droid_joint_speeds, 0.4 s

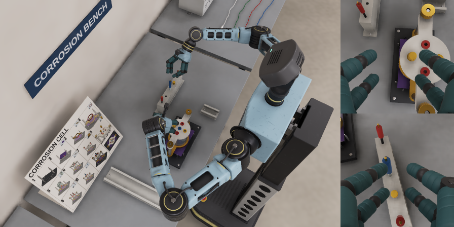R joints 56 46 -62 85 105 -62 31, 545 -118 1002, 10 71 -69, 99 -14 0, 22, tips 19 -19 131, 19 19 131, -19 19 131, -19 -19 131. L joints 75 76 -80 125 -74 59 -129, 405 162 1058, 9 -57 -82, -99 -15 0, 51, tips 19 35 131, 19 -33 131, -19 -33 131, -19 33 131. Torso joints 784. Base. Camera 49 750 2329, 25 -43 -87, -84 -54 3

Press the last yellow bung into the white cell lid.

[-0.03, -0.03, -0.02, -0.02, -0.05, 0.02, -0.02, 0.80, 0.000, 0.000, 0.000, 0.000, 0.000, 0.000, 0.000, 0.000, 0.000, 0.000, 0.000, 0.000, 0.02, 0.09, 0.12, -0.64, 0.09, 0.33, -0.31, 0.47, 0.000, 0.000, 0.000, 0.000, 0.000, 0.000, 0.000, 0.000, 0.000, 0.000, 0.000, 0.000, 0.000, 0.000, 0.000, 0.000]
